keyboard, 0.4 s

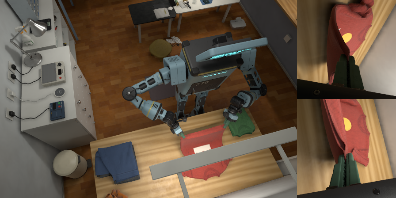R 245 1422 389, 55 72 -42, 19 -60 -78, 3. L 556 1426 465, -28 73 -62, 18 -59 -78, 2. Base. Camera 2414, 0 90 44, 100 1 0

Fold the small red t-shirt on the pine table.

R> a8 f44 w37 i1 e1 j1 x3 L> a10 f44 w38 i1 q1 l1 x2
